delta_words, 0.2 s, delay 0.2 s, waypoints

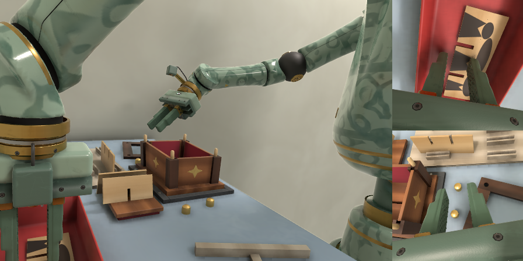R -92 136 770, -56 62 -55, -70 0 71, 26. L -160 207 293, -1 100 1, 87 0 48, 27. Base. Camera 231, 2 18 98, 100 -9 0

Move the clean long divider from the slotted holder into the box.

R right 1 down 1 cw 1 L right 10 up 50 away 40 tipaway 0 B500499500
